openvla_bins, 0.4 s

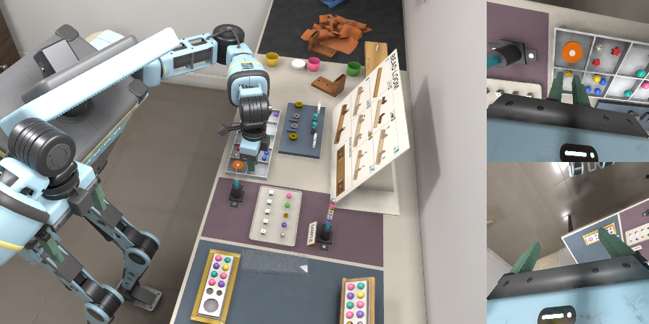R -294 119 833, 0 68 73, 42 -67 62, 110. L 27 5 1355, 0 68 73, 27 -71 65, 18. Base. Camera 1031, 0 -68 -73

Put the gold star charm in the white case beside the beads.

128 128 128 128 128 128 255 128 132 133 128 128 128 42 128 128 128
